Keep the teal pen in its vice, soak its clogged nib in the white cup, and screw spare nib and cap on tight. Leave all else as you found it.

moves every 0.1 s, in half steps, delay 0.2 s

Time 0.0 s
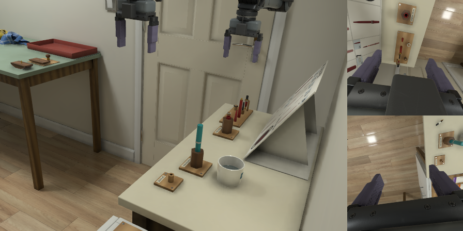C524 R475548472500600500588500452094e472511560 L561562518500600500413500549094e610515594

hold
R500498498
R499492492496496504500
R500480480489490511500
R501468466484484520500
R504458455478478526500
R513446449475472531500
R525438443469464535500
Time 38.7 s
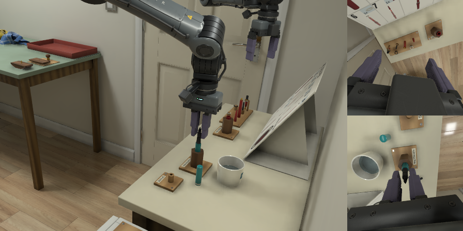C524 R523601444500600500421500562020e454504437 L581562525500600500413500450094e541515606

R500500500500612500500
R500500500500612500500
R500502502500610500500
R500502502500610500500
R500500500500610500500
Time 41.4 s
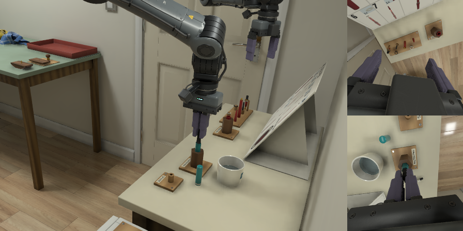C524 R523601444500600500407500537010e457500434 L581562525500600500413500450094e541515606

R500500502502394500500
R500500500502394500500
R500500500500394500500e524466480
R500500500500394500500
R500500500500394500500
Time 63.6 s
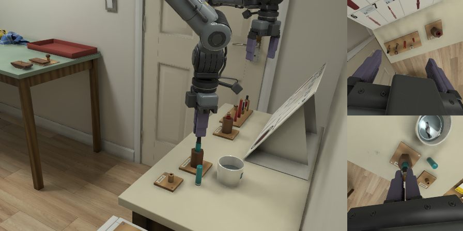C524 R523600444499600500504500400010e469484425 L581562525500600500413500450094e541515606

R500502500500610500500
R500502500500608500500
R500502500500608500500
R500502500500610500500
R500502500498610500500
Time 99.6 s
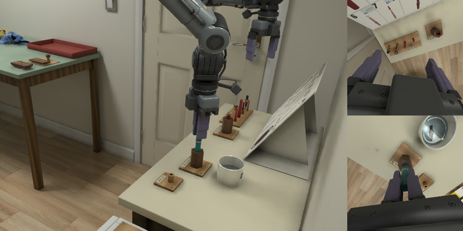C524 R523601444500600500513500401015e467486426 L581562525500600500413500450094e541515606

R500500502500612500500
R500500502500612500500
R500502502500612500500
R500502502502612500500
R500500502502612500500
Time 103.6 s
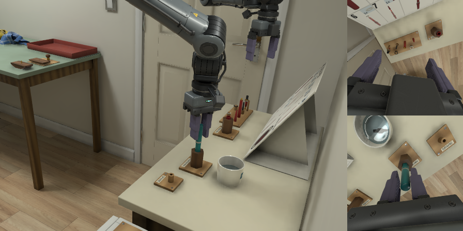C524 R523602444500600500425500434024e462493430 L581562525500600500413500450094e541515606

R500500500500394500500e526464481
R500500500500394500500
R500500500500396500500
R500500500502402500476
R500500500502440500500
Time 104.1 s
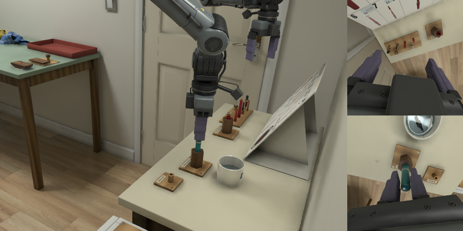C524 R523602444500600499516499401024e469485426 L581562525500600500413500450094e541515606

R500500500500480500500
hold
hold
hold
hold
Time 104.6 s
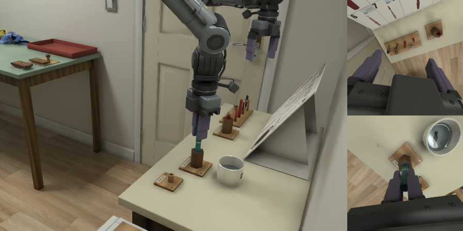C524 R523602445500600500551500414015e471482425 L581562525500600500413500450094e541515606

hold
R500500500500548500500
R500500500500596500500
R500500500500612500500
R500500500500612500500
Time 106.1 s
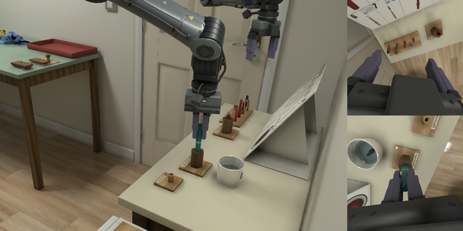C524 R523602444500600500405500531015e455503437 L581562525500600500413500450094e541515606

R502500502500612500500
R502500502500612500500
R502500502502612498500
R502502500500616498500
R500502500500614500500e493524531
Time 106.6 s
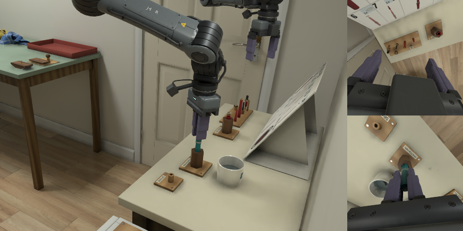C524 R523602444500600500482500598016e452511445 L581562525500600500413500450094e541515606

R500502502500612500500
R500502502500614500500
R498502502502606500500
R500502502502566500500
R500502500500524500500
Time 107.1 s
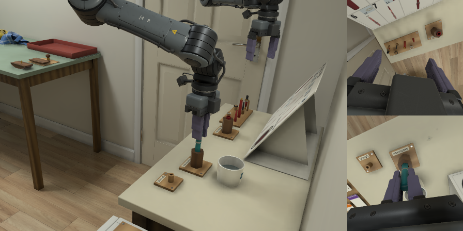C524 R523602444500600499578500563016e450518455 L581562525500600500413500450094e541515606

hold
hold
R502502500500500500511
hold
hold
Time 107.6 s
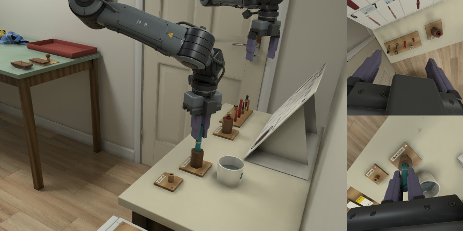C524 R523602445500600500589500546015e450519456 L581562525500600500413500450094e541515606

hold
hold
hold
R500496498500498500519
R500488498
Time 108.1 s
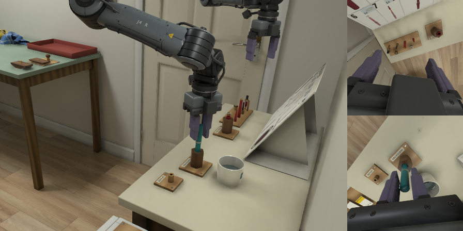C524 R523602445500600500589500546026e450519456 L581562525500600500413500450094e541515606

R500476500500500500500
R500458502e503490486
R502440504e503464445
R499432506500500500500e503430405
R491432511e504412397
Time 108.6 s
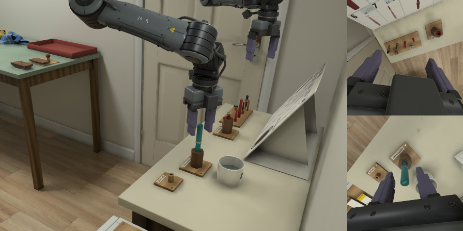C524 R523595445500600500589500547045e451515451 L581562525500600500413500450094e541515606

R484434518e506414415
R484440522e508424435
R488456517e508444457
R493472511e506466475
R495486507e505482487
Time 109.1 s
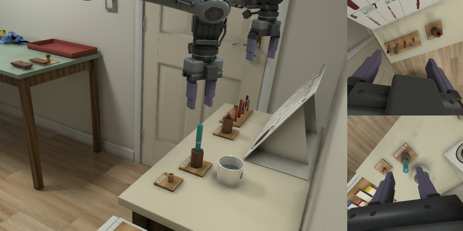C524 R521577449501600499589500547045e452495430 L581562525500600500413500450094e541515606

hold
hold
hold
hold
hold
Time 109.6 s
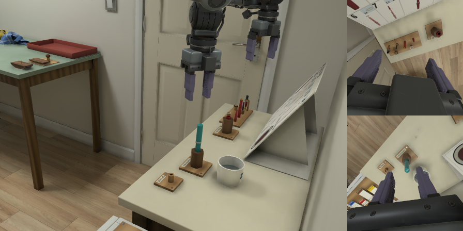C524 R520574450500600500589500546045e452493429 L581562525500600500413500450094e541515606

hold
hold
hold
hold
hold
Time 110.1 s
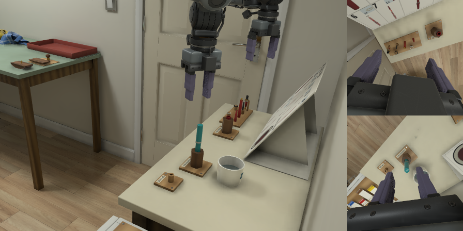C524 R520574450500600500589500547045e452493429 L581562525500600500413500450094e541515606

hold
hold
hold
hold
hold
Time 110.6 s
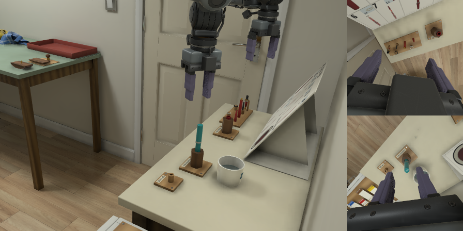C524 R520574450500600500589500547045e452493429 L581562525500600500413500450094e541515606

hold
hold
hold
hold
hold
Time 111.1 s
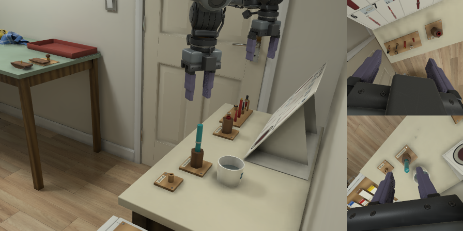C524 R520574450500600500589500547045e452493429 L581562525500600500413500450094e541515606

done
